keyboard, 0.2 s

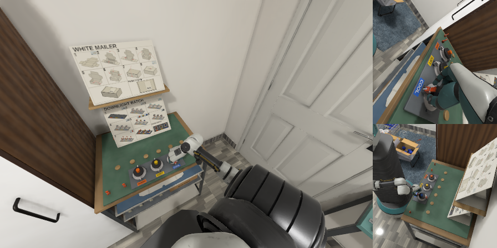R -71 694 424, -14 95 28, -91 -1 -41, 14, tips 15 26 124, 15 67 125, 7 44 74, -10 41 64, -21 39 58. Base. Head -43 42. Camera 753, 0 67 74, 100 0 0

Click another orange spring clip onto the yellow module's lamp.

> d8 r30 w5 ring 0 0 1 little -1 0 1
